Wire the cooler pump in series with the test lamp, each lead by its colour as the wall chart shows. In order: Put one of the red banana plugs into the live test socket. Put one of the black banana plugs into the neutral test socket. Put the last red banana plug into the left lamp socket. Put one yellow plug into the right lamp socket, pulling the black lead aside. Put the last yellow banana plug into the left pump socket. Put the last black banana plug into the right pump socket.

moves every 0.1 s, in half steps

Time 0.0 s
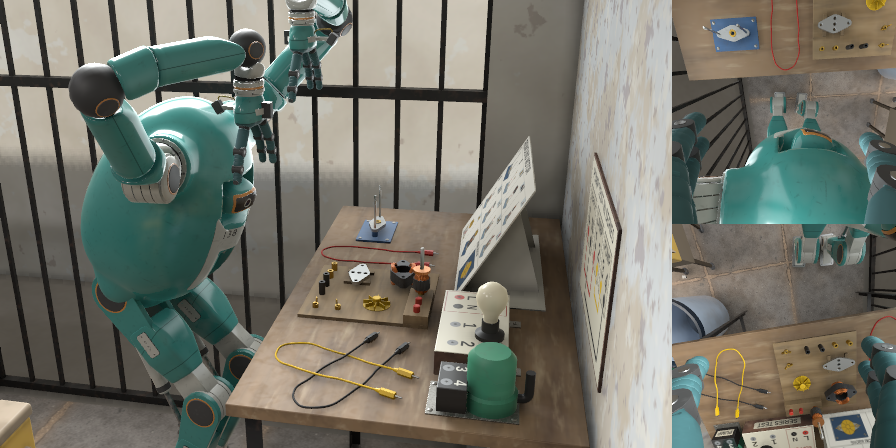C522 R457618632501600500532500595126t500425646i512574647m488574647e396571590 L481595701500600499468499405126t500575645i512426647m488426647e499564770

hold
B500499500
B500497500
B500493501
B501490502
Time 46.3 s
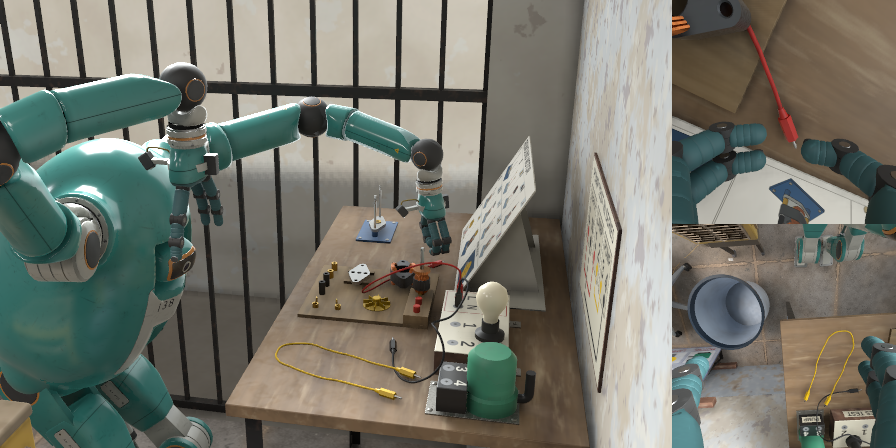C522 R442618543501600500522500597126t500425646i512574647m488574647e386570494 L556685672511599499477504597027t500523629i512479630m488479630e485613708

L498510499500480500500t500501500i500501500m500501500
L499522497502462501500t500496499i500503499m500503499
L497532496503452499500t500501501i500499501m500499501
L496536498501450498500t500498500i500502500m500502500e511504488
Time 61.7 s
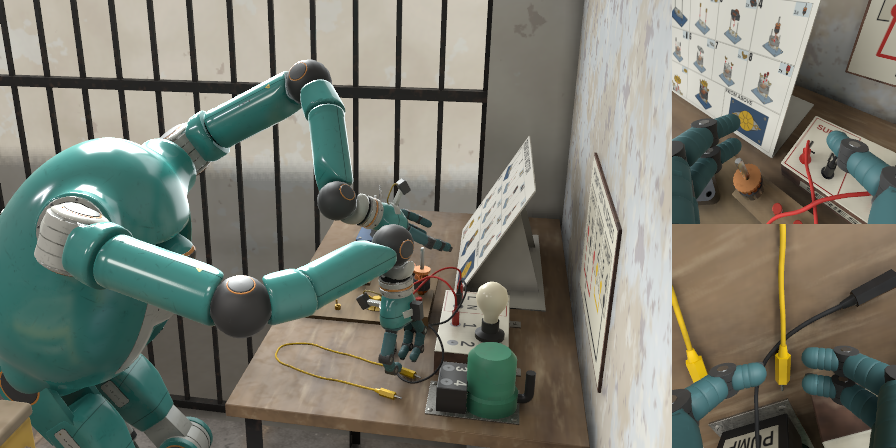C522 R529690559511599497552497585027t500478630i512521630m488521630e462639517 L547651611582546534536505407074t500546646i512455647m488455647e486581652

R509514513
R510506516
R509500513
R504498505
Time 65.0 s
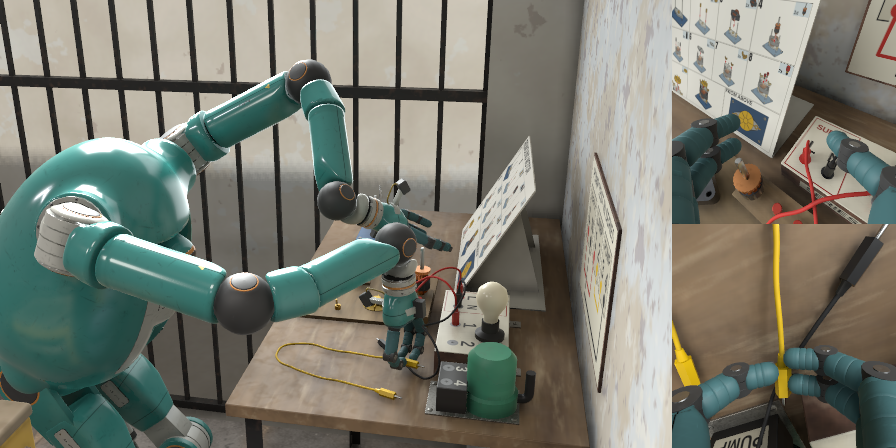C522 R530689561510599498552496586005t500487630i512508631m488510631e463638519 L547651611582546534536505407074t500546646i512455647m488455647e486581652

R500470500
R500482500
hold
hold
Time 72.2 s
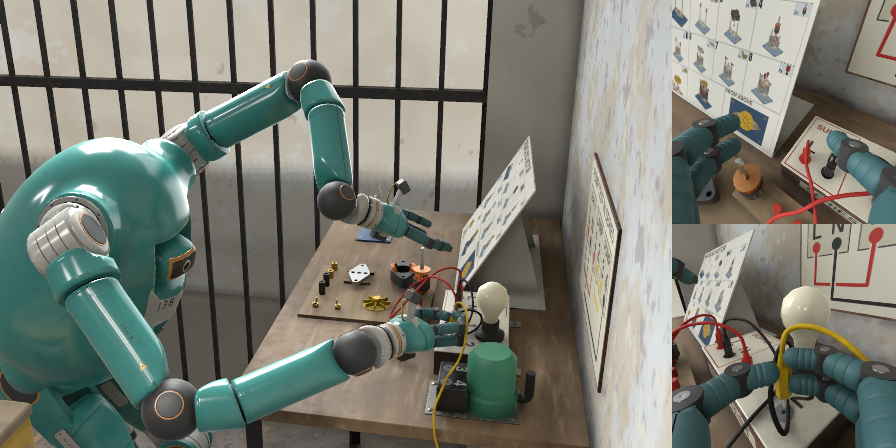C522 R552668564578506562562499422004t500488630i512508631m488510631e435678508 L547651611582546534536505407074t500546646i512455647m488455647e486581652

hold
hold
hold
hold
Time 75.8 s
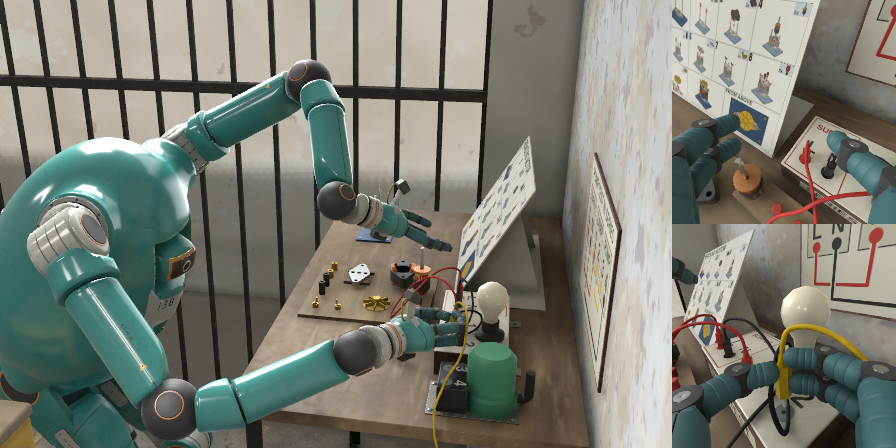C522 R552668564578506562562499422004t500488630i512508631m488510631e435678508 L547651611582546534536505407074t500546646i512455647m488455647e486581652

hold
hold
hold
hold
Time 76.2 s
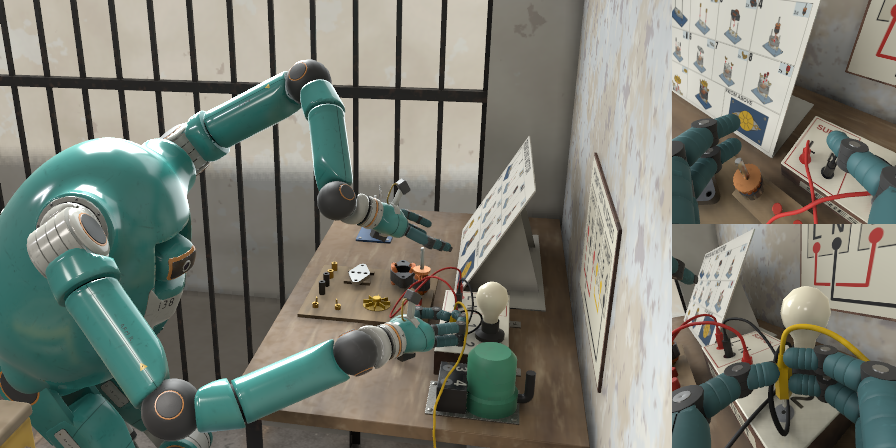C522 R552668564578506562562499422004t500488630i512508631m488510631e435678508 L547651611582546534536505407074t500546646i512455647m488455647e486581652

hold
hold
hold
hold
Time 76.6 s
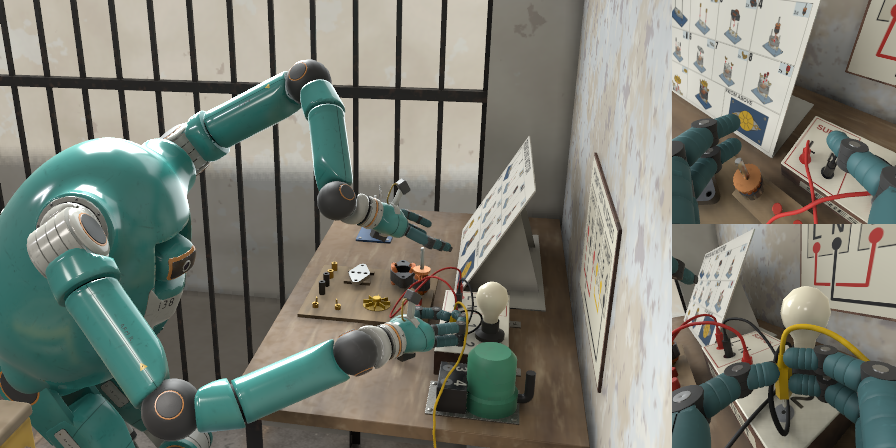C522 R552668564578506562562499422004t500488630i512508631m488510631e435678508 L547651611582546534536505407074t500546646i512455647m488455647e486581652

hold
hold
hold
hold
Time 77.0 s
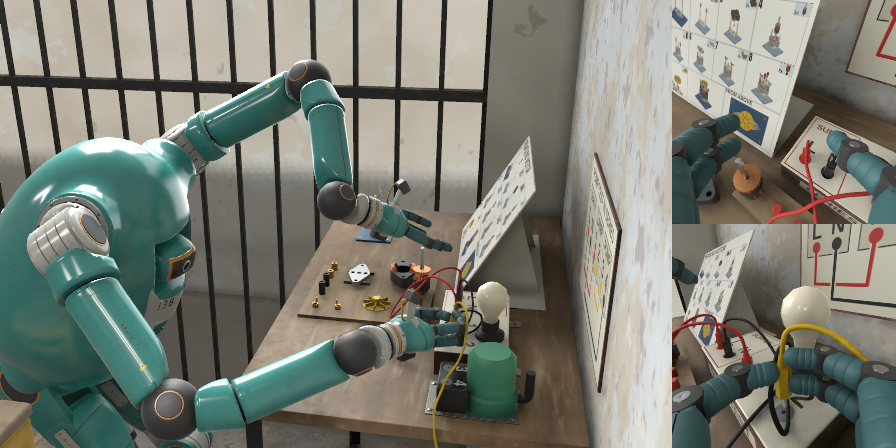C522 R552668564578506562562499422004t500488630i512508631m488510631e435678508 L547651611582546534536505407074t500546646i512455647m488455647e486581652

hold
hold
hold
hold
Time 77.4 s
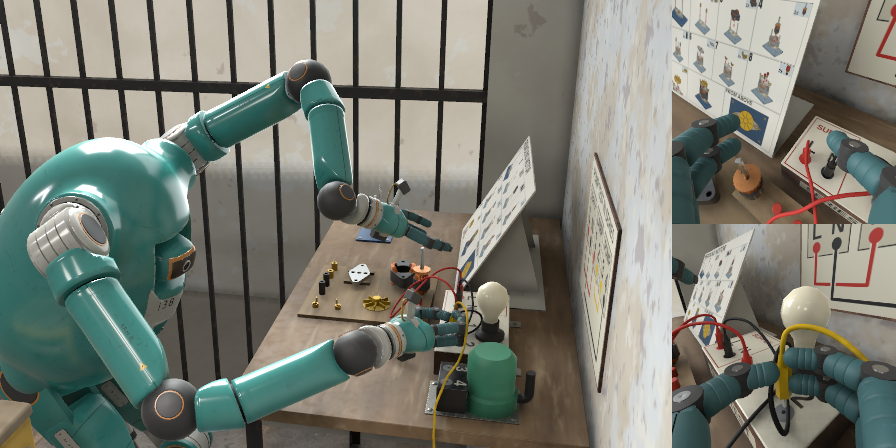C522 R552668564578506562562499422004t500488630i512508631m488510631e435678508 L547651611582546534536505407074t500546646i512455647m488455647e486581652

hold
hold
hold
hold
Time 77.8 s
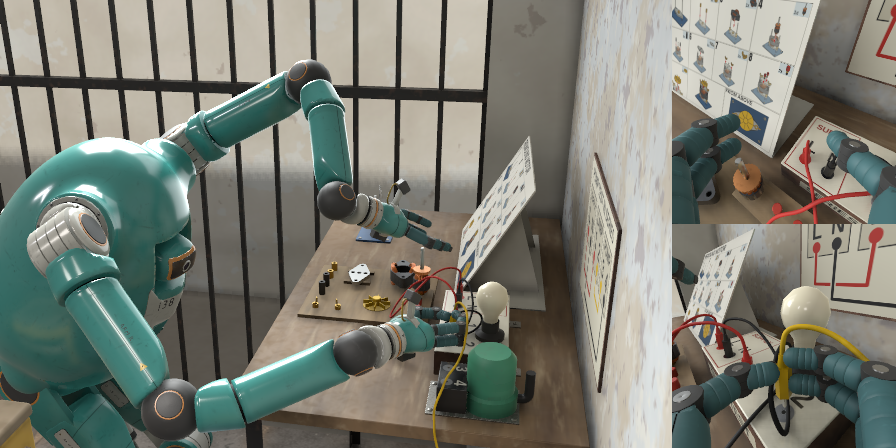C522 R552668564578506562562499422004t500488630i512508631m488510631e435678508 L547651611582546534536505407074t500546646i512455647m488455647e486581652

R498490499
R498478499
R496464495
R494458495
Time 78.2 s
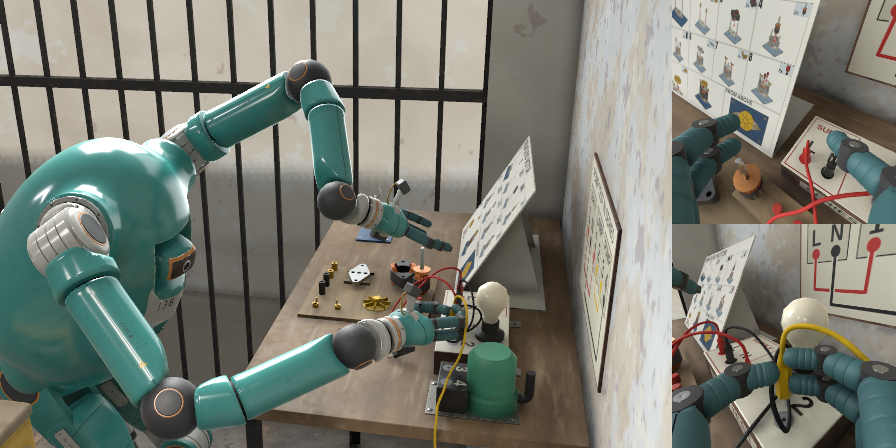C522 R551664564578506562562499422004t500488630i512508631m488510631e435675505 L547651611582546534536505407074t500546646i512455647m488455647e486581652

R491456491
R489458490
R492466489
R493476492
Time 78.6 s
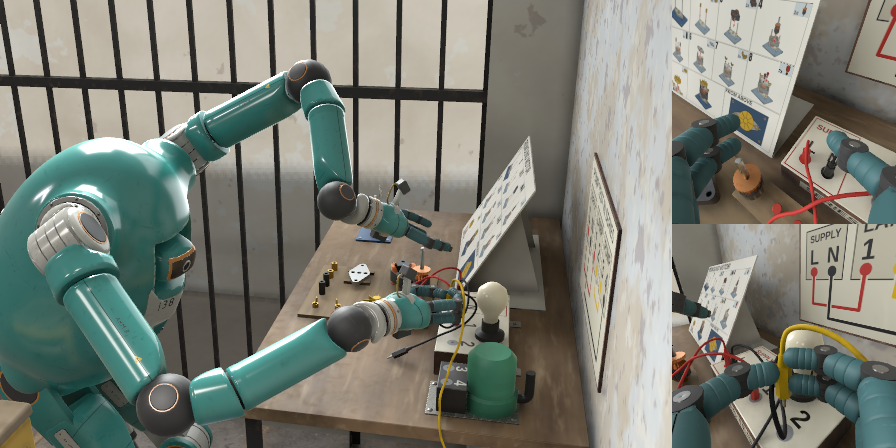C522 R549655562578506562562499422004t500488630i512508631m488510631e435671501 L547651611582546534536505407074t500546646i512455647m488455647e486581652

R496488495
hold
hold
hold
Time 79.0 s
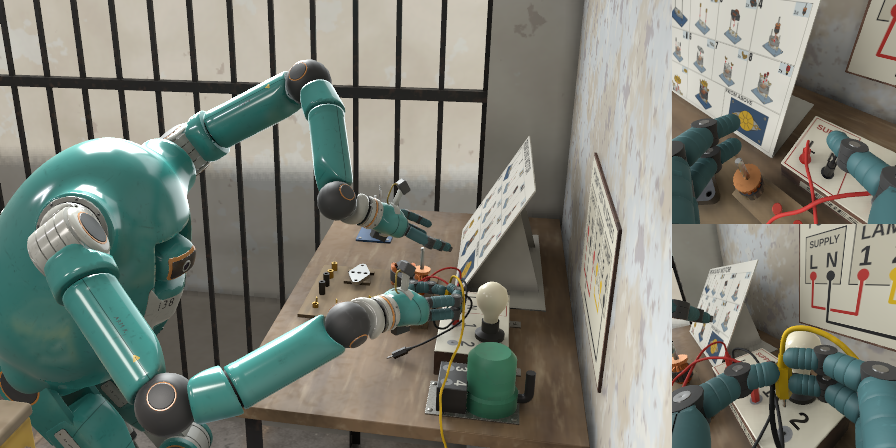C522 R548653561578506562562499422004t500488630i512508631m488510631e435670500 L547651611582546534536505407074t500546646i512455647m488455647e486581652

hold
hold
hold
hold
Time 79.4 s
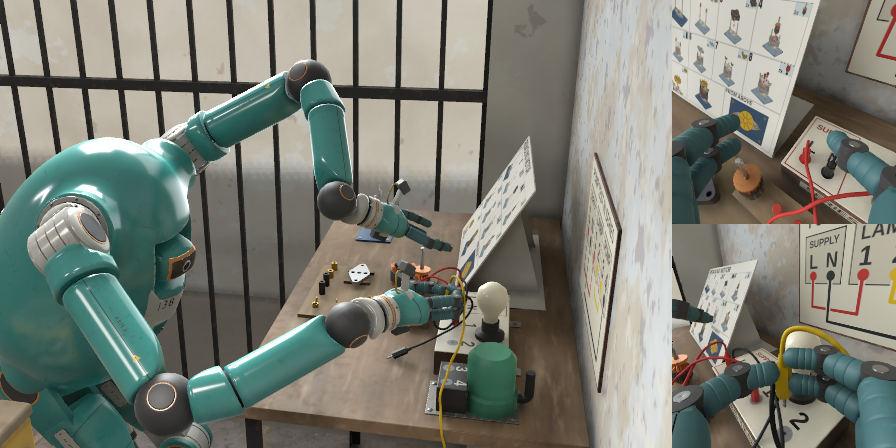C522 R548653561578506562562499422004t500488630i512508631m488510631e435670500 L547651611582546534536505407074t500546646i512455647m488455647e486581652

hold
hold
hold
hold
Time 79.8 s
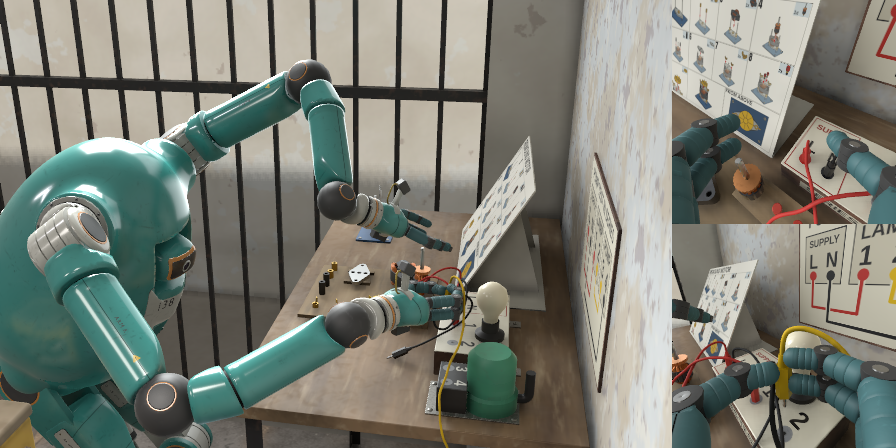C522 R548653561578506562562499422004t500488630i512508631m488510631e435670500 L547651611582546534536505407074t500546646i512455647m488455647e486581652

hold
hold
hold
hold
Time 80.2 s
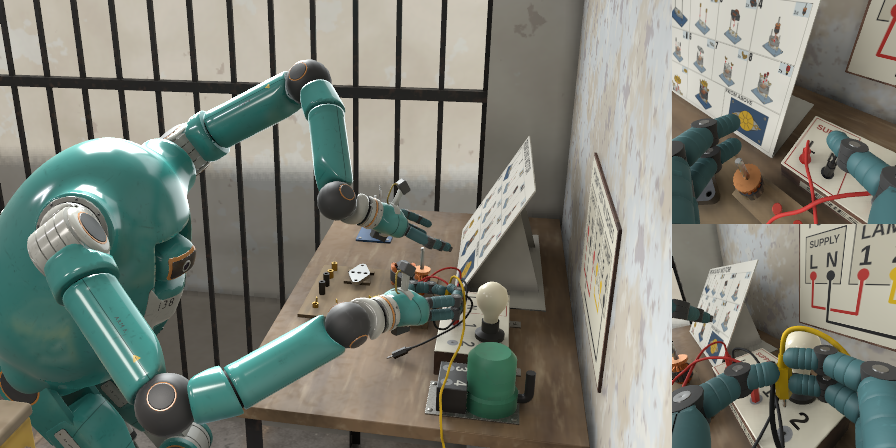C522 R548653561578506562562499422004t500488630i512508631m488510631e435670500 L547651611582546534536505407074t500546646i512455647m488455647e486581652

hold
hold
hold
hold
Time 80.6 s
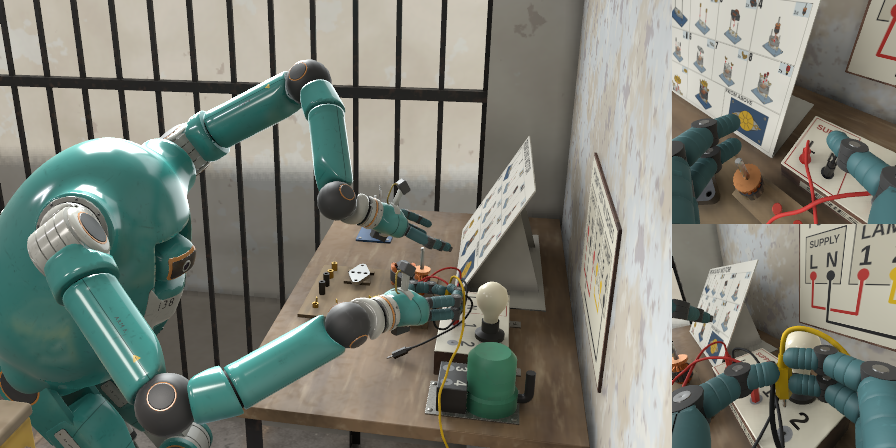C522 R548653561578506562562499422004t500488630i512508631m488510631e435670500 L547651611582546534536505407074t500546646i512455647m488455647e486581652

hold
hold
hold
hold
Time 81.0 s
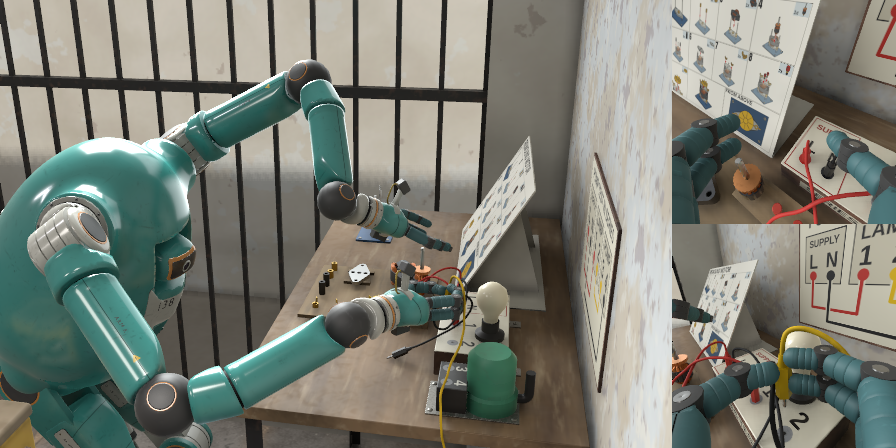C522 R548653561578506562562499422004t500488630i512508631m488510631e435670500 L547651611582546534536505407074t500546646i512455647m488455647e486581652

hold
hold
hold
hold
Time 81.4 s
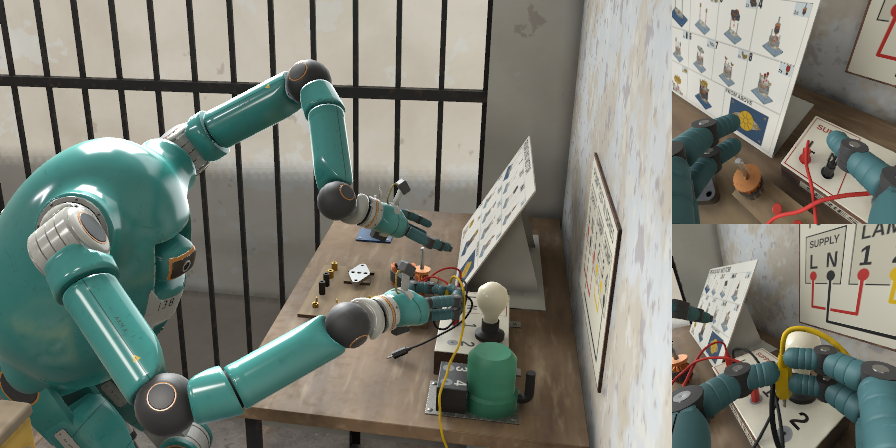C522 R548653561578506562562499422004t500488630i512508631m488510631e435670500 L547651611582546534536505407074t500546646i512455647m488455647e486581652

hold
hold
hold
hold
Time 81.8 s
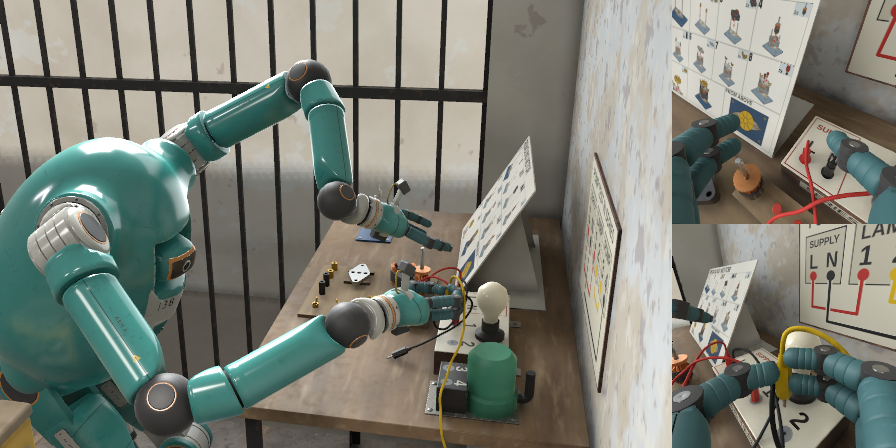C522 R548653561578506562562499422004t500488630i512508631m488510631e435670500 L547651611582546534536505407074t500546646i512455647m488455647e486581652

hold
hold
hold
hold
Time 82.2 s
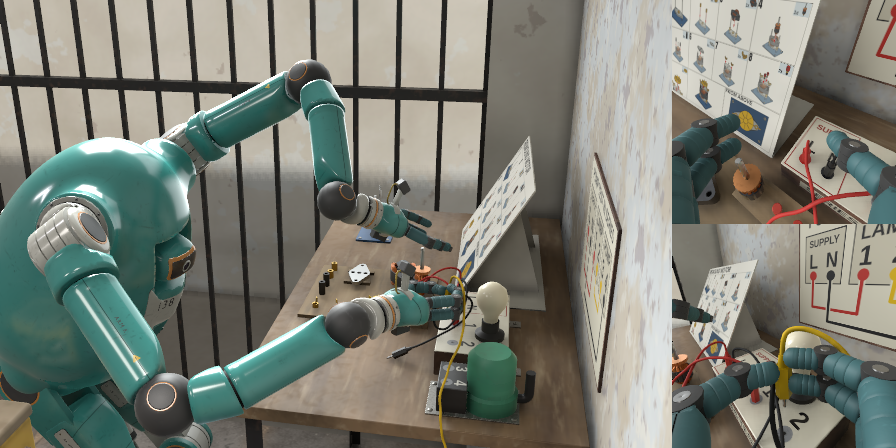C522 R548653561578506562562499422004t500488630i512508631m488510631e435670500 L547651611582546534536505407074t500546646i512455647m488455647e486581652

hold
hold
hold
hold
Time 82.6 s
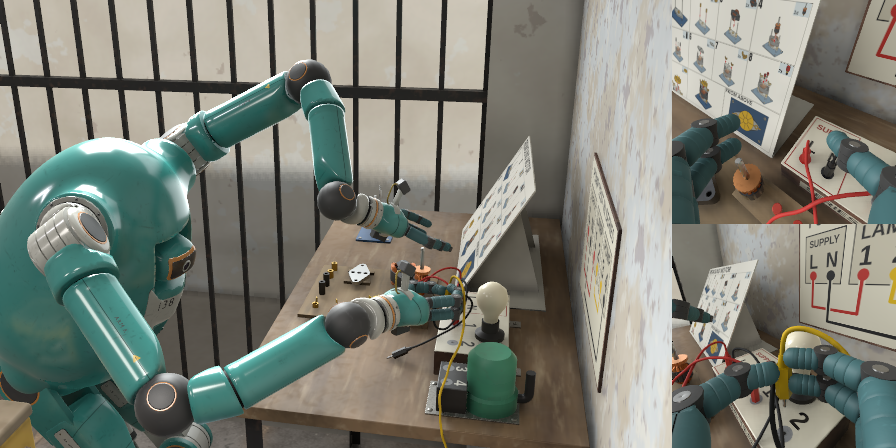C522 R548653561578506562562499422004t500488630i512508631m488510631e435670500 L547651611582546534536505407074t500546646i512455647m488455647e486581652

hold
hold
hold
hold
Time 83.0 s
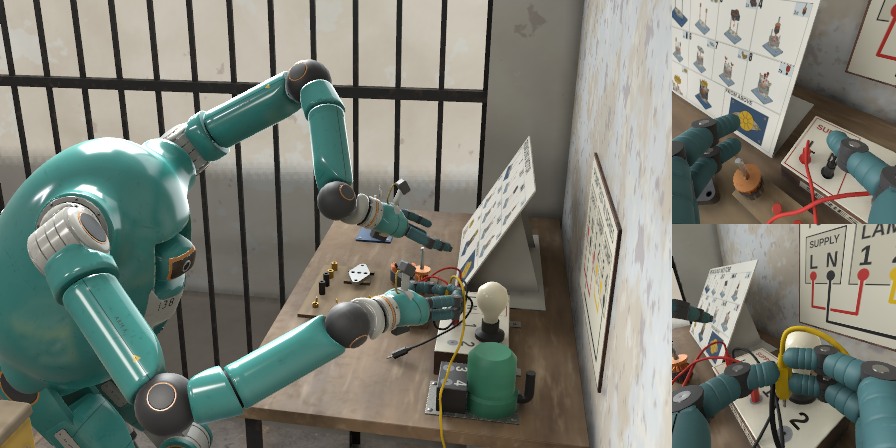C522 R548653561578506562562499422004t500488630i512508631m488510631e435670500 L547651611582546534536505407074t500546646i512455647m488455647e486581652

hold
hold
hold
hold
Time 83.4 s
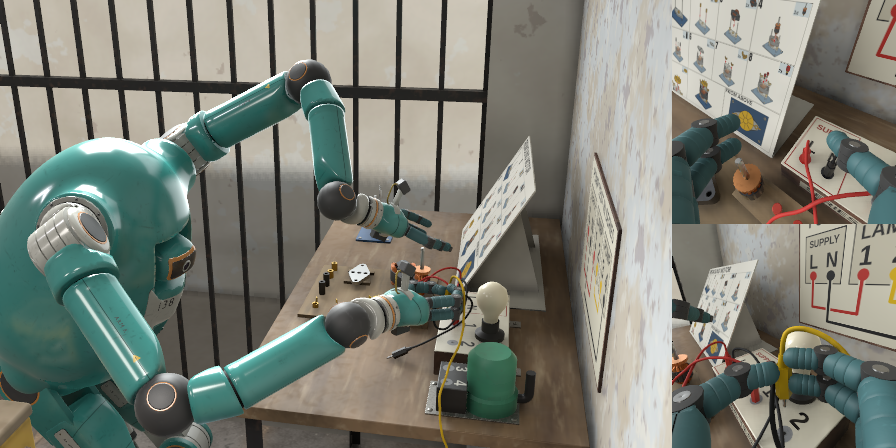C522 R548653561578506562562499422004t500488630i512508631m488510631e435670500 L547651611582546534536505407074t500546646i512455647m488455647e486581652

hold
hold
hold
hold
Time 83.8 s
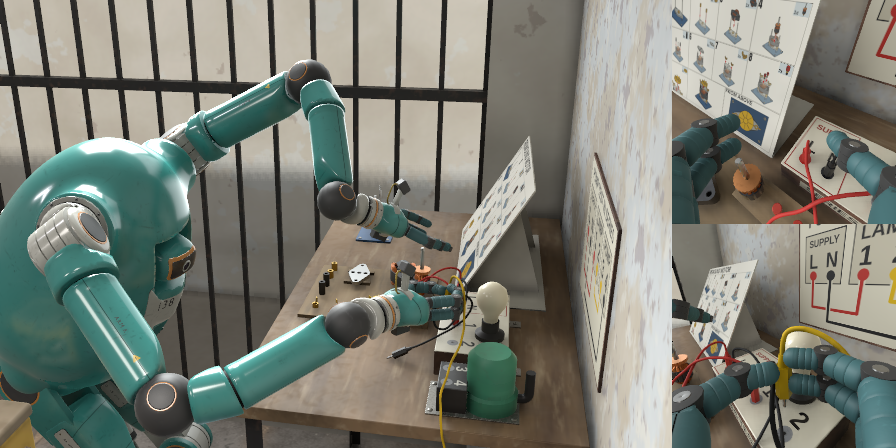C522 R548653561578506562562499422004t500488630i512508631m488510631e435670500 L547651611582546534536505407074t500546646i512455647m488455647e486581652

hold
hold
hold
hold
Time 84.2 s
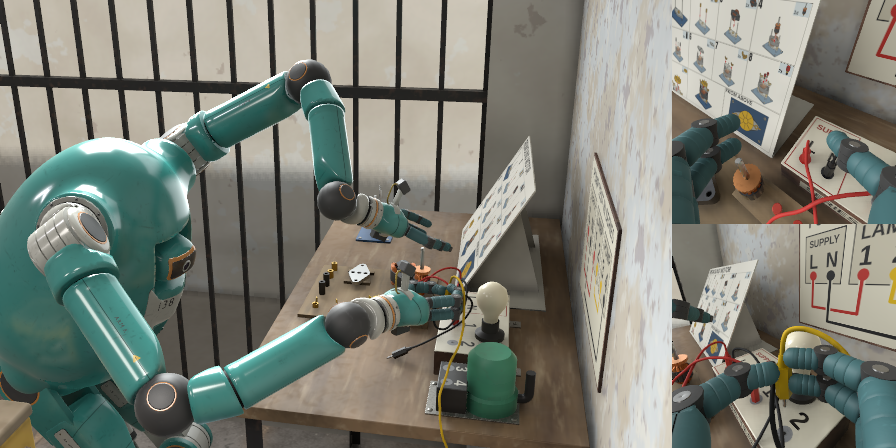C522 R548653561578506562562499422004t500488630i512508631m488510631e435670500 L547651611582546534536505407074t500546646i512455647m488455647e486581652

hold
hold
hold
hold
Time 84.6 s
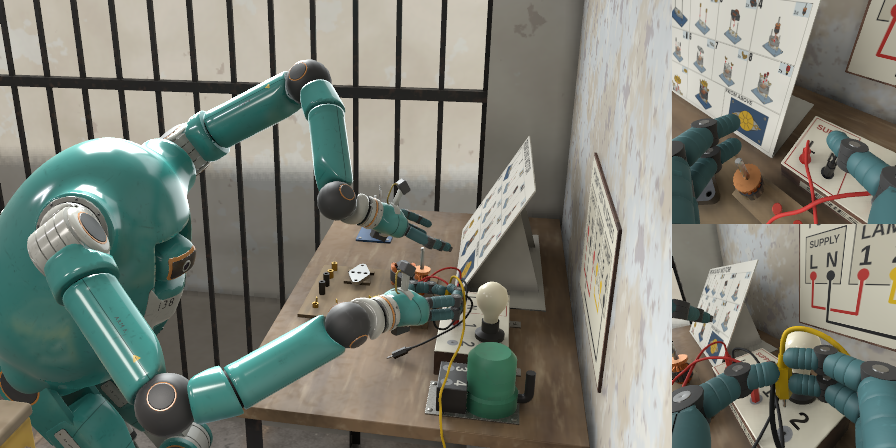C522 R548653561578506562562499422004t500488630i512508631m488510631e435670500 L547651611582546534536505407074t500546646i512455647m488455647e486581652

hold
hold
hold
hold
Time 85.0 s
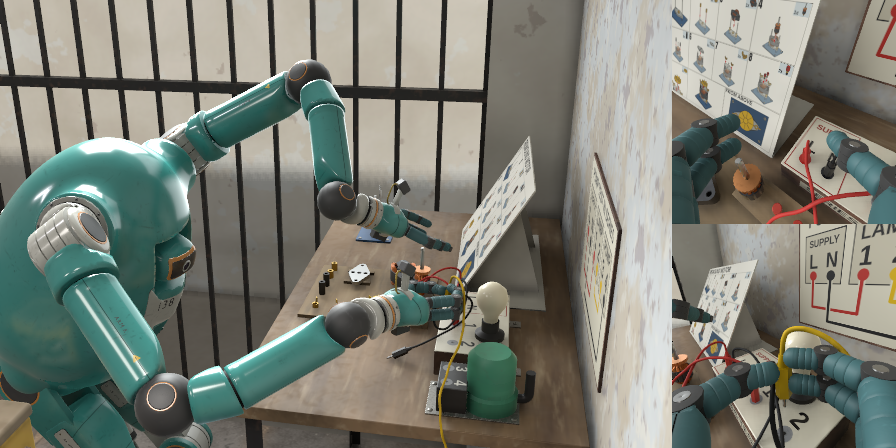C522 R548653561578506562562499422004t500488630i512508631m488510631e435670500 L547651611582546534536505407074t500546646i512455647m488455647e486581652

hold
hold
hold
hold
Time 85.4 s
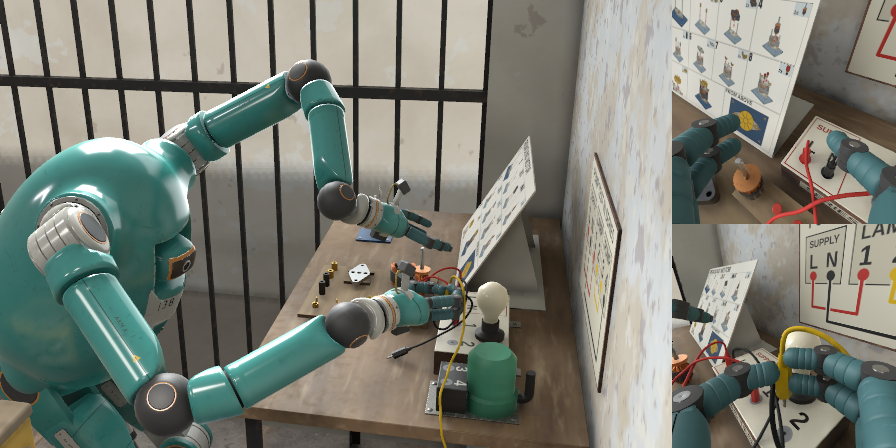C522 R548653561578506562562499422004t500488630i512508631m488510631e435670500 L547651611582546534536505407074t500546646i512455647m488455647e486581652

hold
hold
hold
hold
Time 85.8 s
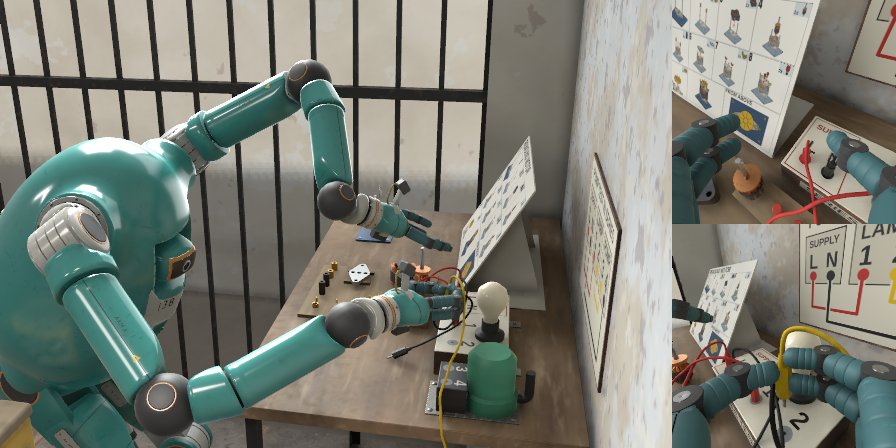C522 R548653561578506562562499422004t500488630i512508631m488510631e435670500 L547651611582546534536505407074t500546646i512455647m488455647e486581652

hold
hold
hold
hold
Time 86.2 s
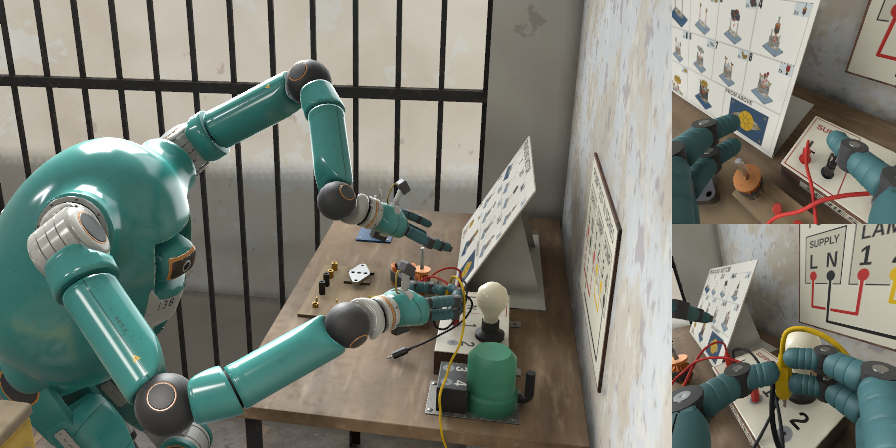C522 R548653561578506562562499422004t500488630i512508631m488510631e435670500 L547651611582546534536505407074t500546646i512455647m488455647e486581652

hold
hold
hold
hold
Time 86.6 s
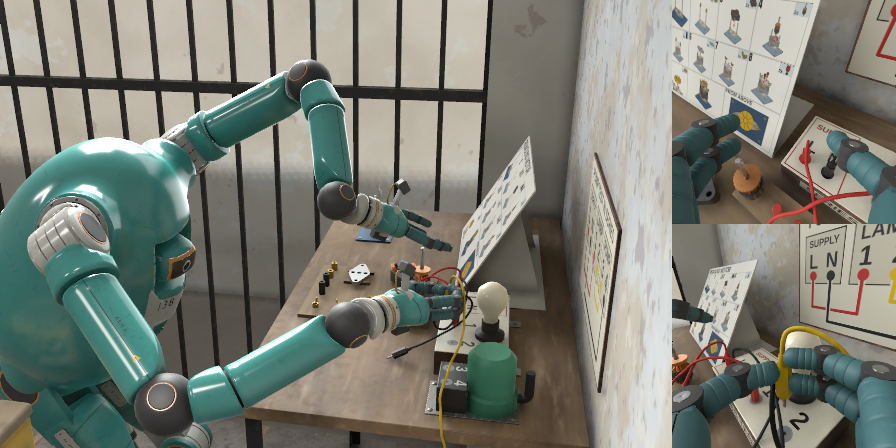C522 R548653561578506562562499422004t500488630i512508631m488510631e435670500 L547651611582546534536505407074t500546646i512455647m488455647e486581652

hold
hold
hold
hold
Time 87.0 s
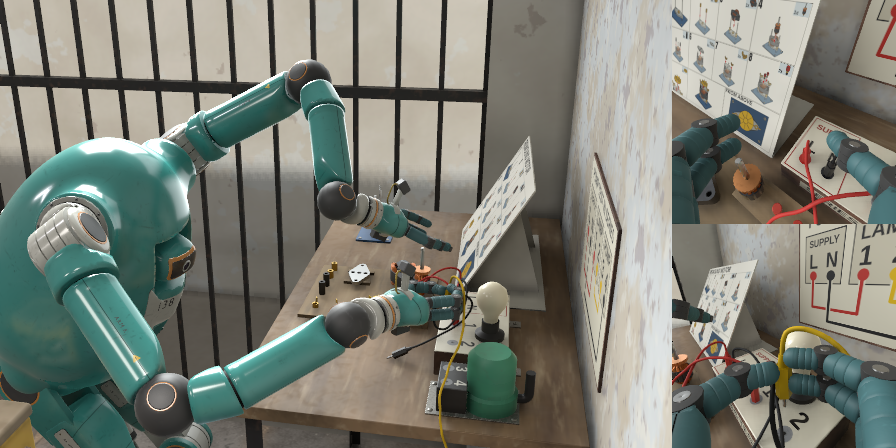C522 R548653561578506562562499422004t500488630i512508631m488510631e435670500 L547651611582546534536505407074t500546646i512455647m488455647e486581652

hold
hold
hold
hold
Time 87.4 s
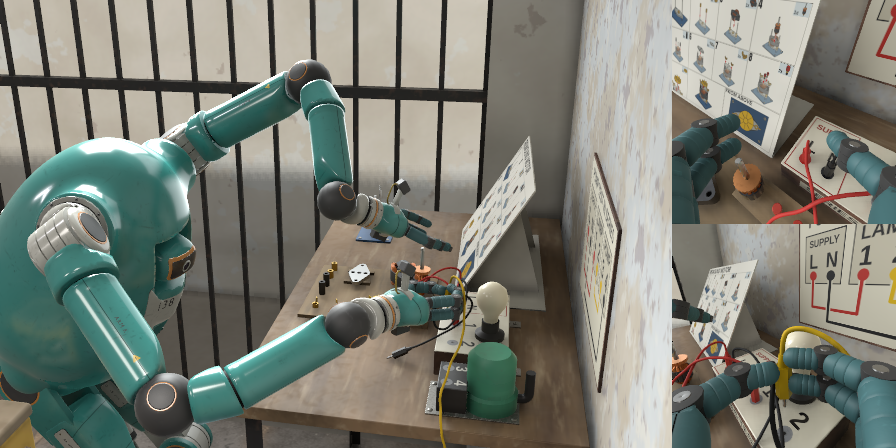C522 R548653561578506562562499422004t500488630i512508631m488510631e435670500 L547651611582546534536505407074t500546646i512455647m488455647e486581652

hold
hold
hold
hold
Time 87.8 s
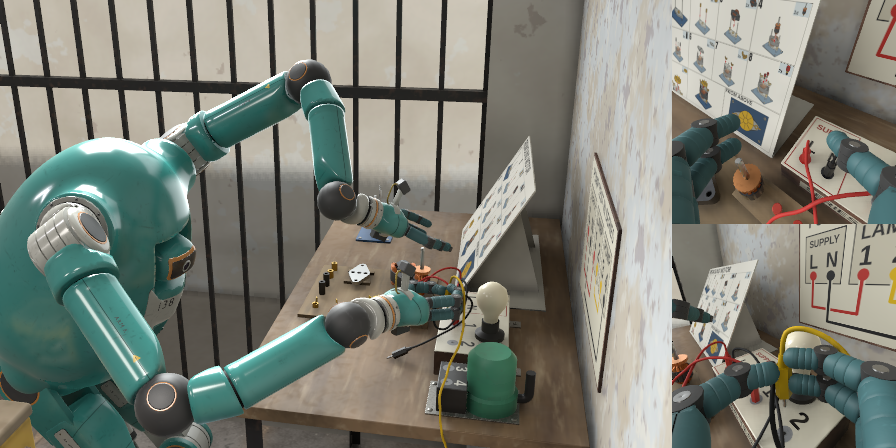C522 R548653561578506562562499422004t500488630i512508631m488510631e435670500 L547651611582546534536505407074t500546646i512455647m488455647e486581652

hold
hold
hold
hold
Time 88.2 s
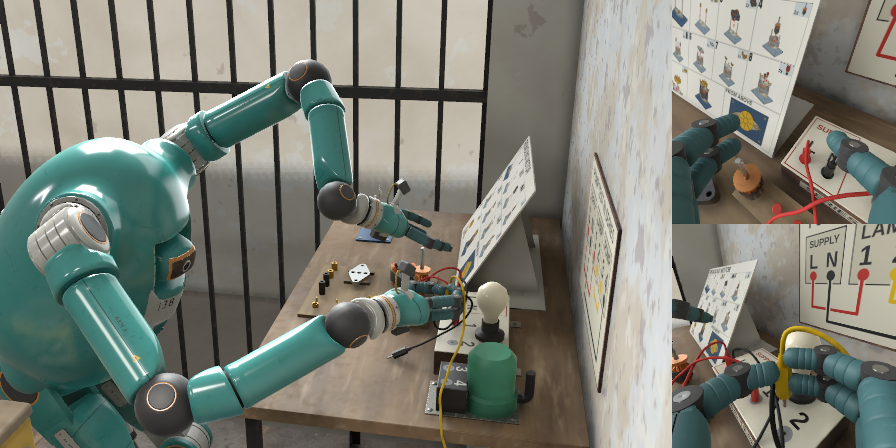C522 R548653561578506562562499422004t500488630i512508631m488510631e435670500 L547651611582546534536505407074t500546646i512455647m488455647e486581652

hold
hold
hold
hold
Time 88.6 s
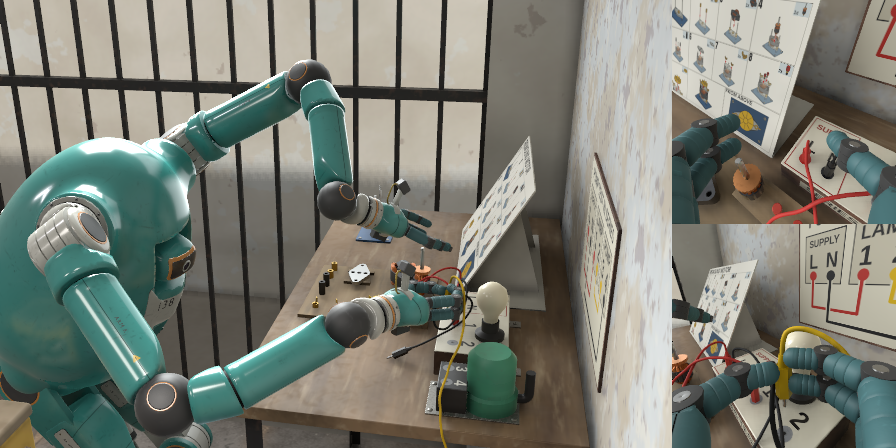C522 R548653561578506562562499422004t500488630i512508631m488510631e435670500 L547651611582546534536505407074t500546646i512455647m488455647e486581652

hold
hold
hold
hold
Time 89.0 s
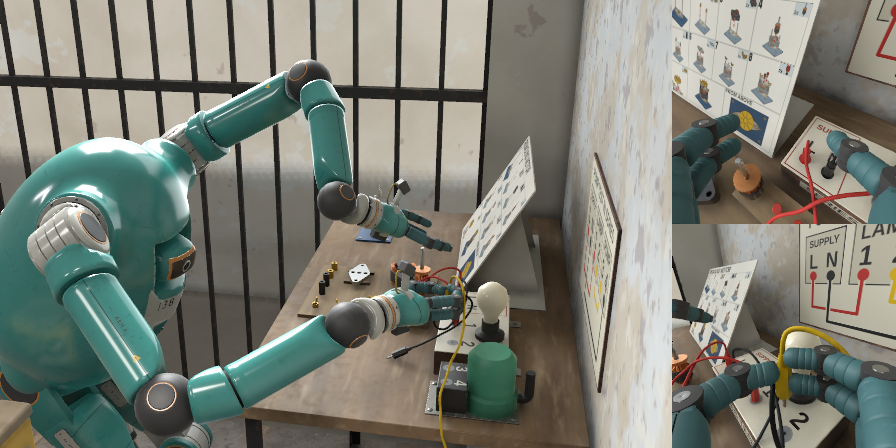C522 R548653561578506562562499422004t500488630i512508631m488510631e435670500 L547651611582546534536505407074t500546646i512455647m488455647e486581652

hold
hold
hold
hold
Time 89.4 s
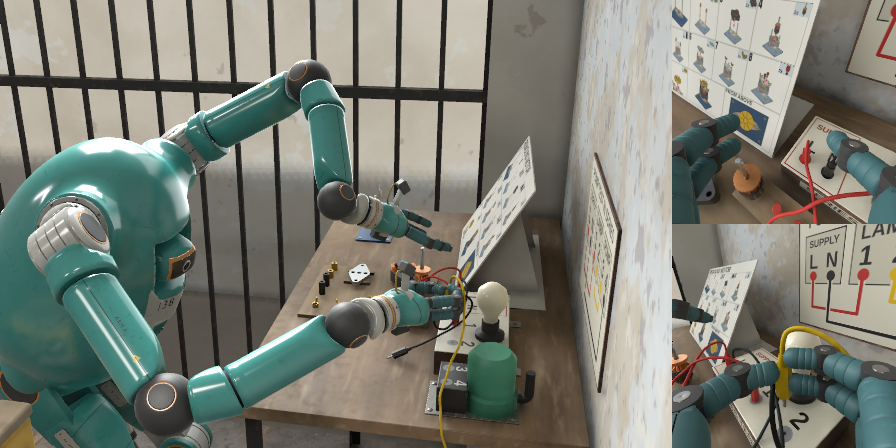C522 R548653561578506562562499422004t500488630i512508631m488510631e435670500 L547651611582546534536505407074t500546646i512455647m488455647e486581652

hold
hold
hold
hold
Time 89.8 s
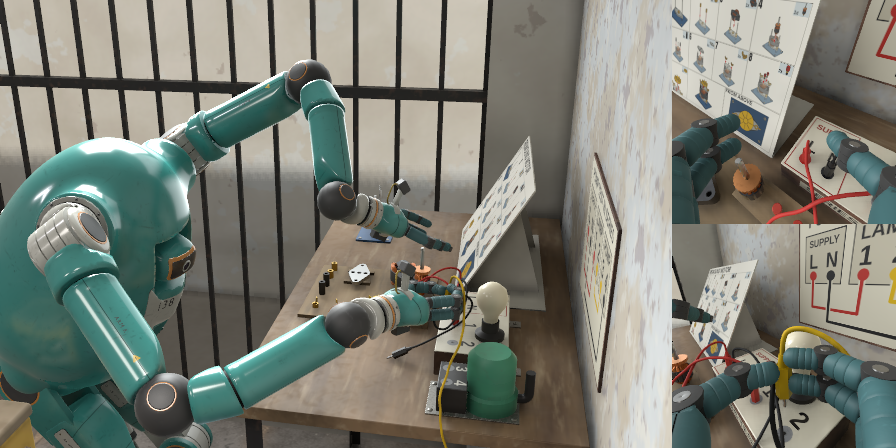C522 R548653561578506562562499422004t500488630i512508631m488510631e435670500 L547651611582546534536505407074t500546646i512455647m488455647e486581652

hold
hold
hold
hold
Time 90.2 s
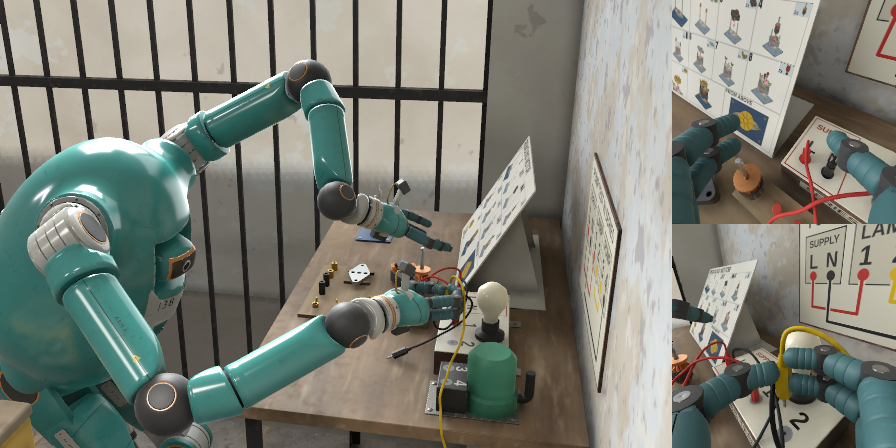C522 R548653561578506562562499422004t500488630i512508631m488510631e435670500 L547651611582546534536505407074t500546646i512455647m488455647e486581652

hold
hold
hold
hold
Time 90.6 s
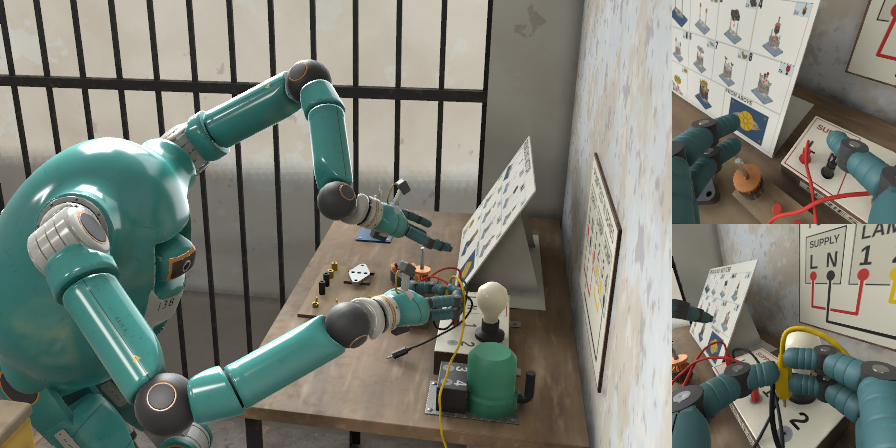C522 R548653561578506562562499422004t500488630i512508631m488510631e435670500 L547651611582546534536505407074t500546646i512455647m488455647e486581652

hold
hold
hold
hold
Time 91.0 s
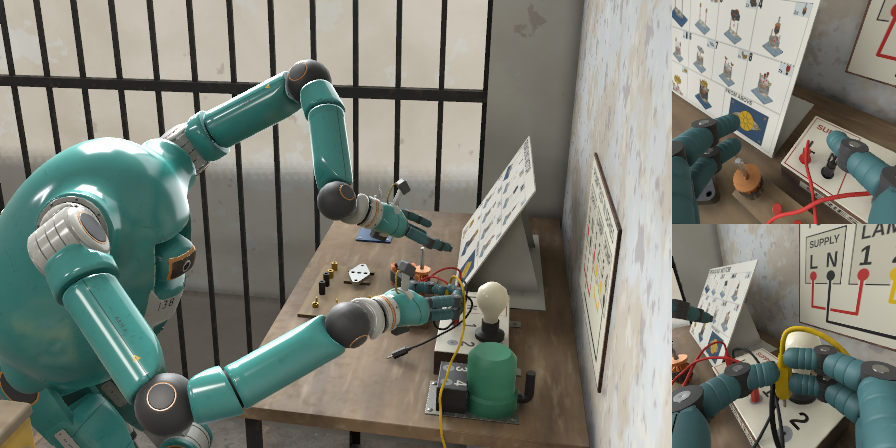C522 R548653561578506562562499422004t500488630i512508631m488510631e435670500 L547651611582546534536505407074t500546646i512455647m488455647e486581652

hold
hold
hold
hold
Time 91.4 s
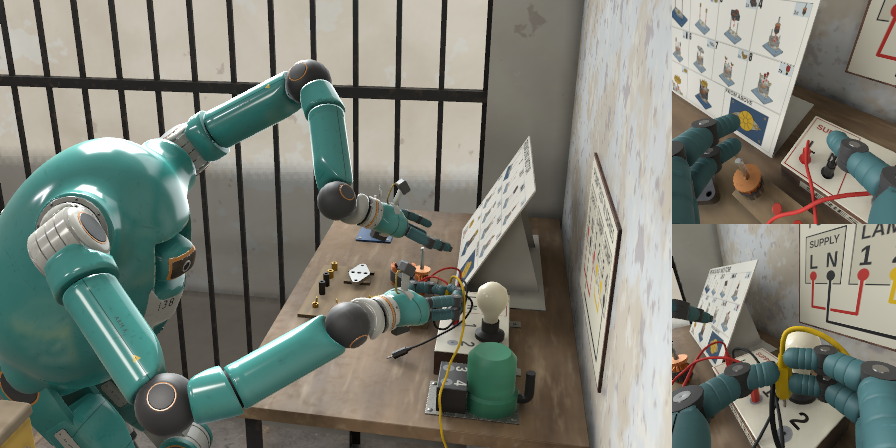C522 R548653561578506562562499422004t500488630i512508631m488510631e435670500 L547651611582546534536505407074t500546646i512455647m488455647e486581652

hold
hold
hold
hold
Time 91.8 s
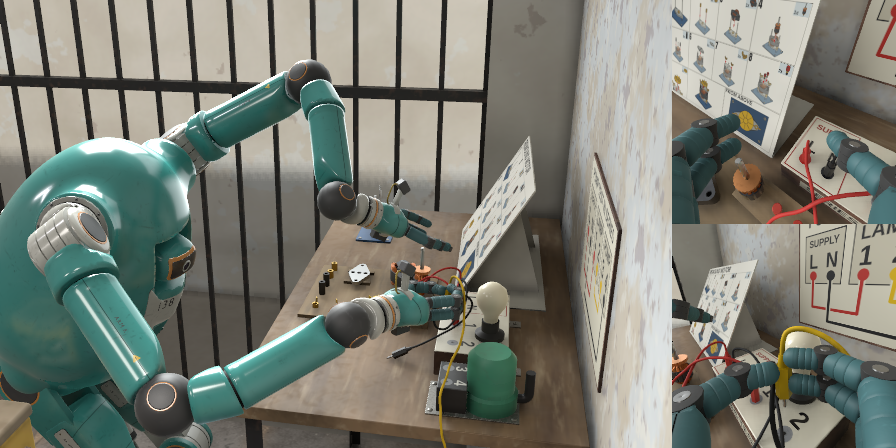C522 R548653561578506562562499422004t500488630i512508631m488510631e435670500 L547651611582546534536505407074t500546646i512455647m488455647e486581652

hold
hold
hold
hold
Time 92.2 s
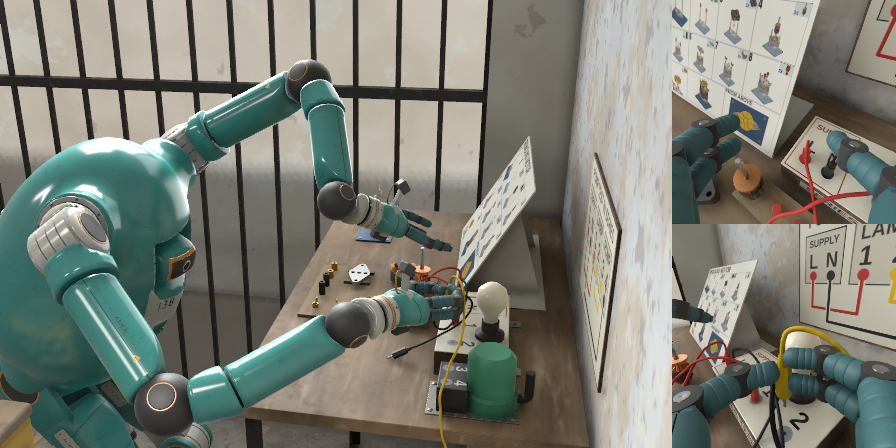C522 R548653561578506562562499422004t500488630i512508631m488510631e435670500 L547651611582546534536505407074t500546646i512455647m488455647e486581652

hold
hold
hold
hold
